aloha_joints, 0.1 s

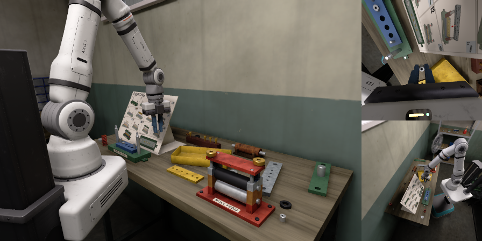R joints 26 14 133 0 33 -66, 390 -159 127, 0 0 -100, 65 -76 0, 14. Torso joints 541. Base. Camera -495 -453 402, 95 20 -25, 20 -98 -5
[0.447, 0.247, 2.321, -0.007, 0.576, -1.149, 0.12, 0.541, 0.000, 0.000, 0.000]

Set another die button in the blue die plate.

[0.299, 0.260, 2.341, -0.006, 0.544, -1.001, 0.00, 0.541, 0.000, 0.000, 0.000]
